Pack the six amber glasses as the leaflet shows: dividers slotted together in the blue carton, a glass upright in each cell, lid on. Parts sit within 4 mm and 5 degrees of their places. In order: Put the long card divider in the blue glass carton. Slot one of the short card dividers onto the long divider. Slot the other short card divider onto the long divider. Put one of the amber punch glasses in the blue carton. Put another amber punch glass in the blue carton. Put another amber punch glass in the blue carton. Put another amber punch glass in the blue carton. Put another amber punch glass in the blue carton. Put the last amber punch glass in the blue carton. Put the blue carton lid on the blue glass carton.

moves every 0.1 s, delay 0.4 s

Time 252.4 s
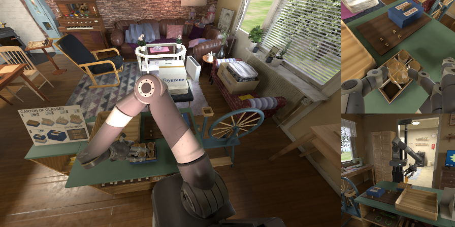C549 R441685337540574555582497443039t500467676i530601674m500529678r470594676e483573336

hold
R501501499
hold
hold
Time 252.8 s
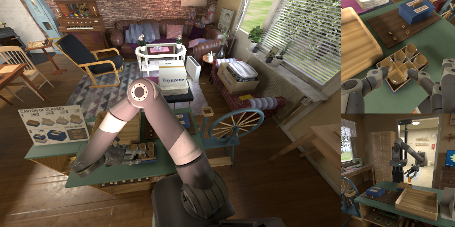C549 R434687333536574557587497450039t500467676i530601674m500529678r470594676e477575333

R500506499
R500512498
R500519498500500501500
R500524498
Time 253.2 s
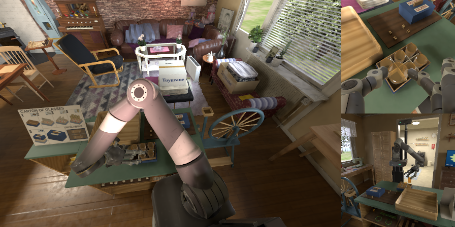C549 R434688333535574557587497450039t500467676i530601674m500529678r470594676e476576333

R500526499e494521508
R500526499e494522508
R500525498e494521507
R501523498e495520506
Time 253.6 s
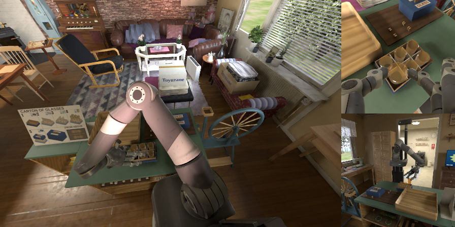C549 R434694333535574557586498450039t500467676i530601674m500529678r470594676e475579334

R500517499e498515505
R500511499
R500508499
R501506498
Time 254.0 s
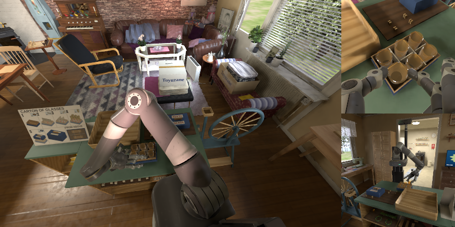C549 R434707333535574557586498450039t500467676i530601674m500529678r470594676e470590336

R501503498
R500501499t500507498i500505497m500488497
Rt500502499i500502499m500496499
Rt500499500i500501500m500501500
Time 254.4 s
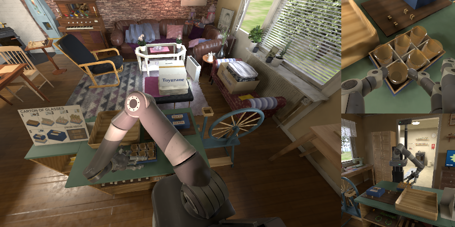C549 R434710333535574557587498450039t500467676i530601674m500529678r470594676e469593336

Rt500498500i500499500m500502500
Rt500497500m500503500
Rt500495500i500498502m500504500
Rt500491500i500510494m500507500r500514493
Rt500490500i500516489m500505500r500520489
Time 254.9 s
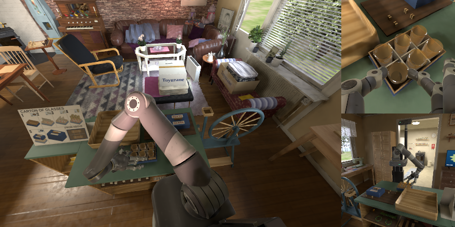C549 R434710333535574557587498450041t500467676i530602674m500531678r470594676e469593336

Rt500491501i500513491
Rt500497500i500511491r500515490
Rt500501500i500511492r500512491
Ri500509493r500509493
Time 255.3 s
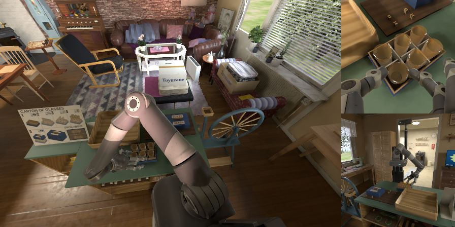C549 R434710333535574557587498450048t500464675i530602674m500535678r470597675e469593337

Rt500502500r500505495
hold
hold
R501494499
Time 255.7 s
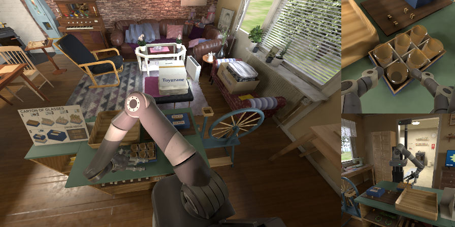C549 R434710333535574557587498450058t500457676i530619662m500538678r470619662e469593337

R501488499t500504500m500496500r500501500
R503484502t500512500m500488500r500501500
R507482506t500512500m500488500e515488506
R514484513500502499500t500508500m500499500e520489510
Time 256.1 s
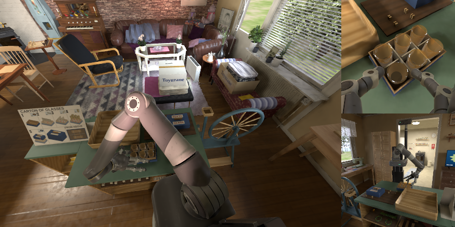C549 R434710333535574557587498450056t500459676i530625657m500538678r470624657e469593337

R521486521501505499500t500504499i500499501m500495498r500498501e524487511
R527489528501508499500t500503500i500500499m500496500r500499500e528490514
R532492532501511499500i500500499m500496499r500499500e530493515
R534495535502513499500t500505499i500498502m500493498r500496503e529496514
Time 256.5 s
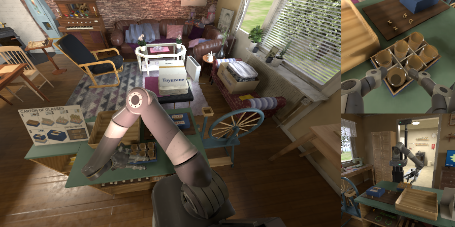C549 R436703335535574557587498450039t500467676i530625657m500529678r470625656e473587337

R534496536502514498500t500501500i500503497m500499500r500501499e527499513
R534497535502514498500t500504499i500503498m500494499r500500501e525501512
R534499535502514498500t500501500i500504496m500501501r500503498e523502511
R534500536501514498500t500504499i500501499m500495499r500497503e522502510
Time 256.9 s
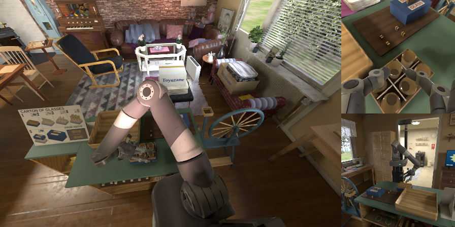C549 R447698347542573553580498440031t500471676i530621660m500525678r470623658e484582342

R534500536501513498500t500499501i500503497m500504502r500500499e521505510
R534500535502513498500m500504501r500503497e520507510
R534501535502514498500r500505496e519509510
R534501535501514498500r500503497e515510509
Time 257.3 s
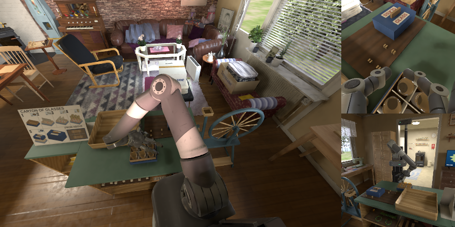C549 R462697363554571545565498424023t500474675i530622659m500521677r470625657e496580347

R534501536501513498500r500504496e513511508
R534501536501513498500r500502498e511513508
R534502535501513498500e509516509
R534502535501513498500e507518509
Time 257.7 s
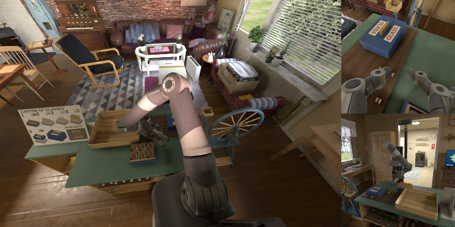C549 R478696380565569533548497412027t500474676i530625657m500524678r470621660e506581351

R534503535501513498500e505521509
R533503534501510498500e504521509
R530504531501507499500e504520508
R524506523501504500500e503519507
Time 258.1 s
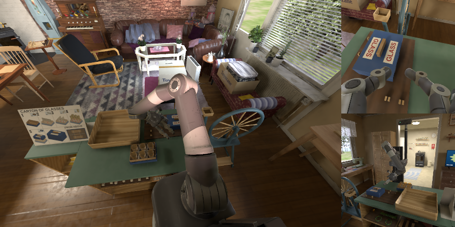C549 R493697396573566519528497404028t500474676i530625657m500525678r470625657e513584354

R518507516e501519507
R509508508
R503508501
R500505499
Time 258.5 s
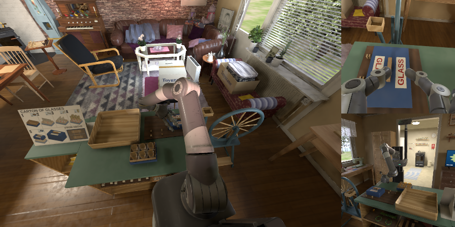C549 R509699413576564506510497401028t500474676i530625657m500525678r470625657e518592358

hold
hold
hold
hold
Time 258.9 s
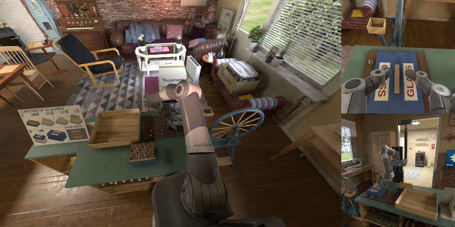C549 R512702417576564506510497401028t500474676i530625657m500525678r470625657e518595359

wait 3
R500505498
R500511498
R500515499
R500515499t500504500m500497500
R500512498m500496500
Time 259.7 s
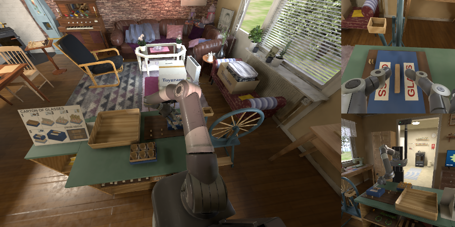C549 R512702417576564506510497401028t500474676i530625657m500525678r470625657e518595359

R500507498500500500500t500501500m500499500
R500504498t500505498i500498502m500493498r500498502
Rt500501500i500500501m500498500r500501500
Rt500504499i500498502m500494499r500498502
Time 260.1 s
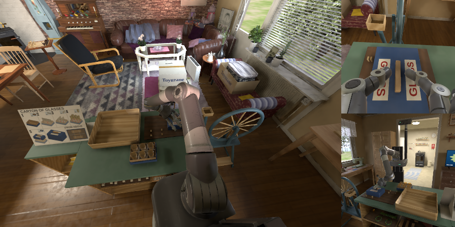C549 R512708417576564506510497401027t500474676i530625657m500524678r470625657e517599360

Rt500501501i500500499m500500501r500500499
Rt500504501m500497501
Ri500503497m500497501r500502498
Rt500505500m500496500
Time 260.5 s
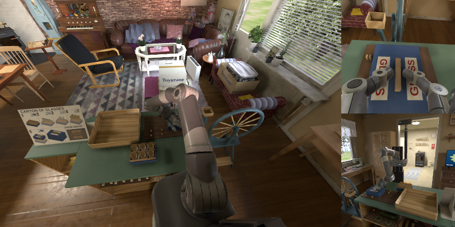C549 R512710417576564506510497401017t500478675i530625657m500519677r470624657e517600360

Rt500505500m500495500
Rt500501500m500499500
Rt500507497i500502498m500489495r500502498
Rt500514493i500499501m500478489r500498502
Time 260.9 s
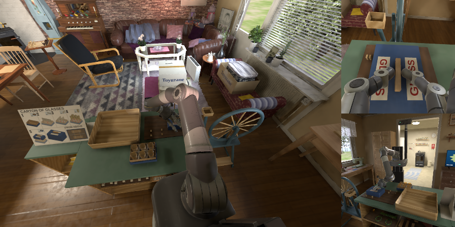C549 R512710417576564506510497401012t500481676i530620661m500516678r470620661e517600360

R500500499t500519491i500495504m500472485r500494505
R500494499i500493505m500473486r500492506
R500487498i500492506r500492506
R498480495i500492505r500494505e498495499
R494474491i500492505r500493505
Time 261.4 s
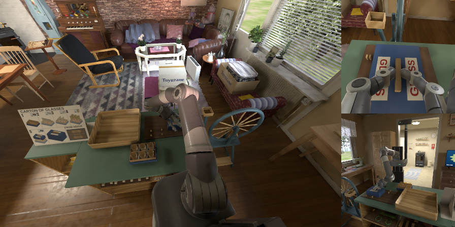C549 R512710417576564506510497401006t500484675i530619662m500514677r470619662e517600360

R489474485i500493504r500496503
R484476479i500493504r500498501
R477479471i500493504
R472481465e485491494
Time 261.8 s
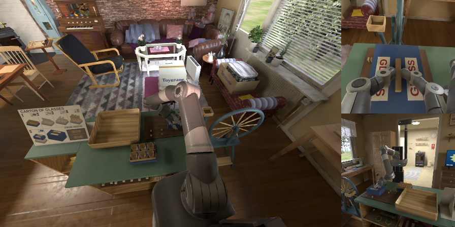C549 R511703416576564506510497401006t500485675i530609669m500514677r470611668e518596359

R469485461e484494495
R468489459e480496495
R467491458e478498495
R467493457e477501495
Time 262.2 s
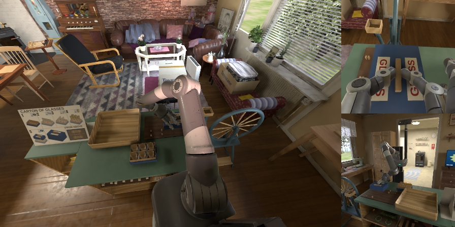C549 R503692405576565507511497401006t500485675i530601674m500514677r470604673e516586355

R467494458e476503495
R467495458e475504495
R466495457e474505495
R466496458e474506495
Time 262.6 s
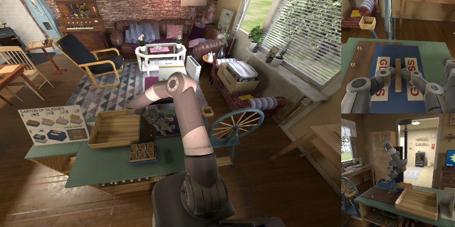C549 R489687387576564507511497401006t500485675i530599675m500514677r470603673e510581352

R468497459e473508495
R470499461e474509494
R475501467500500500500e477510495
R482504476e482511497
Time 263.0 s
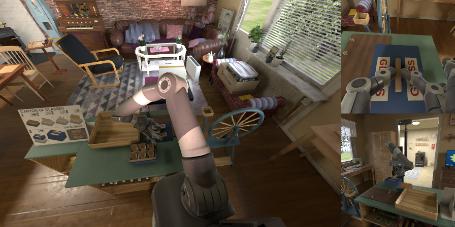C549 R474684369576564507511497401006t500485675i530599675m500514677r470603673e501579349

R490507486
R496508494
R500506498
hold
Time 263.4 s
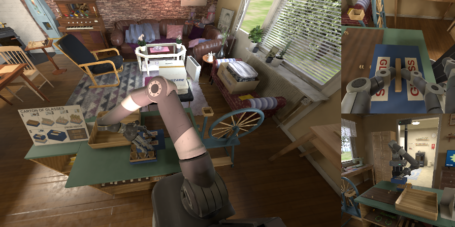C549 R462684353577564507511498401006t500485675i530599675m500514677r470603673e491581346

hold
R500500498
hold
R497500497
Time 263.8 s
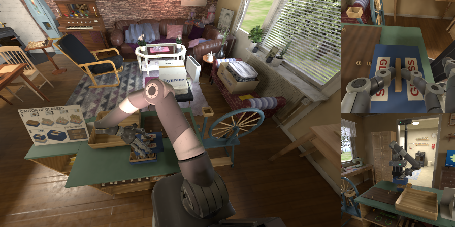C549 R460687351577564506511497401006t500485675i530599675m500514677r470603673e488584345

R493500496
R487501492
R482502489499500500500
R480502488e482513496
R481503489500501500500
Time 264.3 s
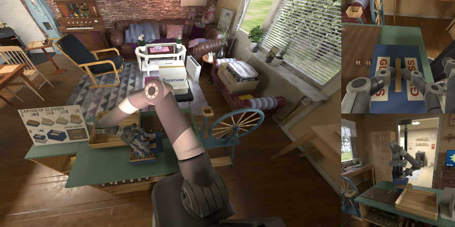C549 R459686350576564506511497401006t500485675i530599675m500514677r470603673e487584345

R485505491
R490506493
R495506496500500500500
R499505498
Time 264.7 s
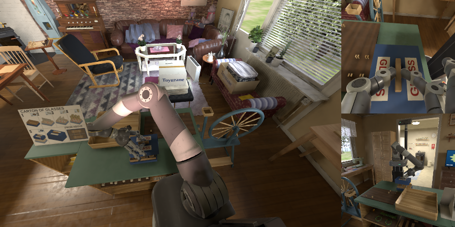C549 R451687346577564506510496401006t500485675i530599675m500514677r470603673e482587343

hold
hold
R500501499
hold
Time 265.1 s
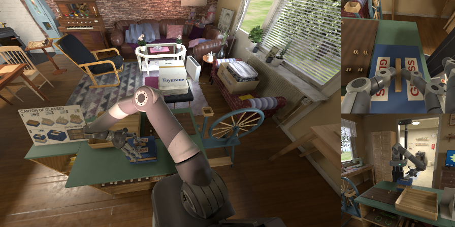C549 R447689344577564505510496401006t500485675i530599675m500514677r470603673e477590341

hold
R501502498
R501504498
R500506499
R500506499
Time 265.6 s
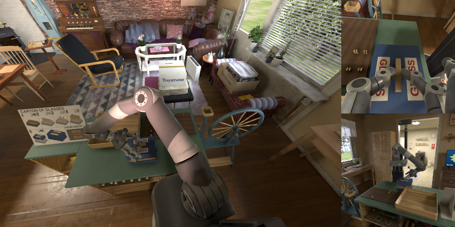C549 R446690344577564505510496401006t500485675i530599675m500514677r470603673e477590341

R501506499
R501506499
R500506499
R500506498
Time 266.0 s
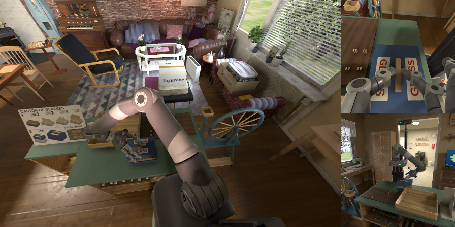C549 R446692344577564505510496401006t500485675i530599675m500514677r470603673e476591342

R500506498
R501506499
R501506499
R501505499
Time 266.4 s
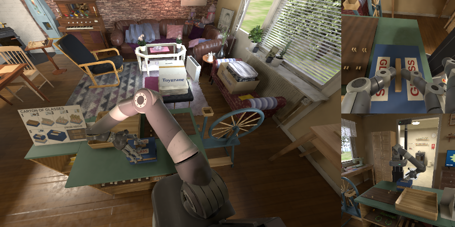C549 R446694344577564505510496401006t500485675i530599675m500514677r470603673e476593342

R500505498e497510502
R500506498
R501507499
R501506499
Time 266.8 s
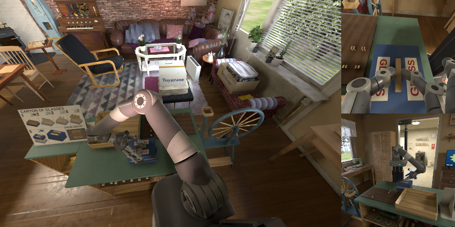C549 R447697344577564505510496401006t500485675i530599675m500514677r470603673e475595342

R500505498
R500506498
R501506499
R501506499
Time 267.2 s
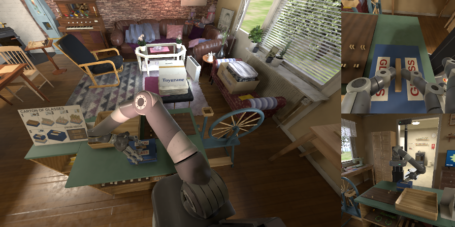C549 R447699344577564505510496401006t500485675i530599675m500514677r470603673e475597343

R501506499
R500506499
R500505499
R500505499
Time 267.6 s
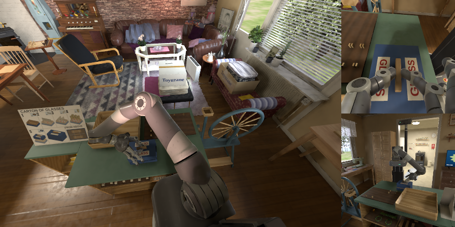C549 R447702344577564505510496401006t500485675i530599675m500514677r470603673e475599343

hold
hold
R501501499
hold
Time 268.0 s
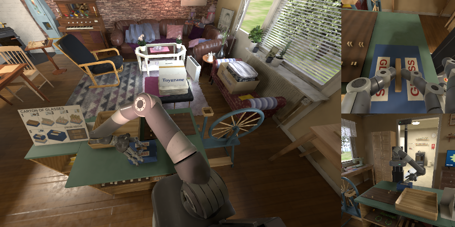C549 R447704344577564505510496401006t500485675i530599675m500514677r470603673e474600343

hold
hold
R500501499
hold
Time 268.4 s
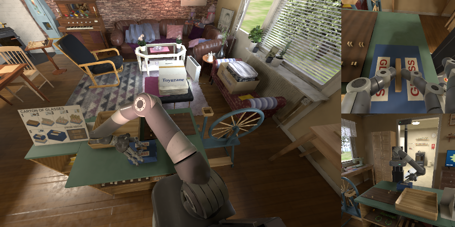C549 R447704344577564505510496401006t500485675i530599675m500514677r470603673e474600343

R501501499t500509496i500499500m500486494r500502499
Rt500501500i500499500m500499500r500501500
R501500499t500498500i500501500m500501500
Rt500497500i500501500m500502500
Rt500496500m500503500r500499501
Rt500493500i500507496m500506500r500506496
Ri500514491m500506500r500513491
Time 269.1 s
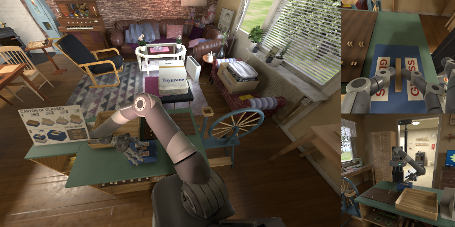C549 R446704344577564505510496401008t500484676i530598675m500515678r470603673e474600343

Ri500515491r500515489
R500498498i500514490r500514489
R500492498i500512490r500509492
R501482498t500499500i500509492r500506495
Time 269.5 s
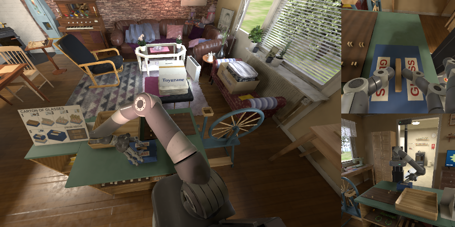C549 R447703344577564505510496401018t500478676i530603673m500520678r470606671e474600343

R501469497
R500459494e505474493
R500454489e505472491
R500455486i500501499e504471488
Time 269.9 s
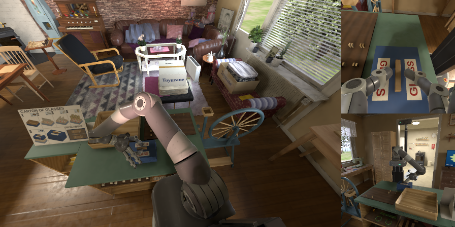C549 R447701344577564505510496401024t500476676i530620661m500523678r470622659e474599343

R499461485r500500499e502476488
R500470486
R500481490r500502498
R500490494r500503497
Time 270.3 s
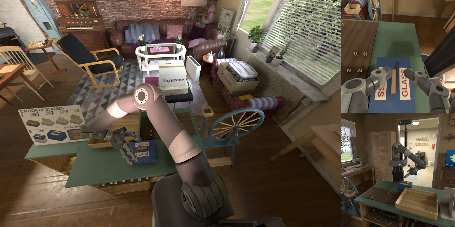C549 R447682341576565505510496401024t500475676i530624657m500523678r470624657e478586340

R500496497r500503497
Rr500505496
hold
Rr500505496
